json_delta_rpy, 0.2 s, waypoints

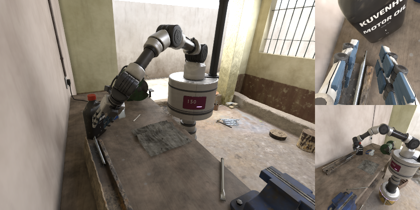R 497 -484 1008, -23 -57 -79, -50 76 -41, 39. Camera 1143 -193 1392, -91 -4 -41, -5 100 2

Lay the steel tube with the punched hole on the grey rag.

{"arm": {"position": {"x": -2.6, "y": -17.7, "z": -33.0}, "rotation": {"roll": 0.1, "pitch": 0.1, "yaw": 0.0}, "grip": 0.22}}
